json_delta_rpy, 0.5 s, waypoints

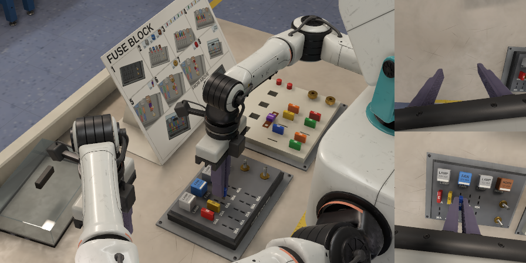R 375 41 58, 0 0 -100, 13 -99 0, 8. L 391 335 146, 0 0 -100, 32 -95 0, 80. Base. Camera -100 726 953, 46 -59 -66, -79 -62 0

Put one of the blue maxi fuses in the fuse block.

{"right": {"position": {"x": 0.3, "y": 0.9, "z": -7.7}, "rotation": {"roll": 0.3, "pitch": -0.1, "yaw": 0.0}, "grip": 0.00}, "left": {"position": {"x": -0.2, "y": -0.2, "z": 0.0}}}
